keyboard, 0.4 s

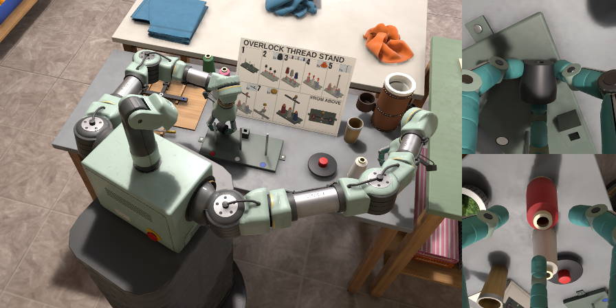R 511 1175 782, 0 100 0, -98 0 -22, 65, tips 0 -41 146, 35 20 147, -35 20 147. L -44 1272 1047, -12 99 10, 18 -7 98, 32, tips 0 23 147, 22 -12 146, -20 -12 146. Base. Camera 1321, -1 81 59, 100 1 0

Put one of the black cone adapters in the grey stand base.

L> f8 s1 x15
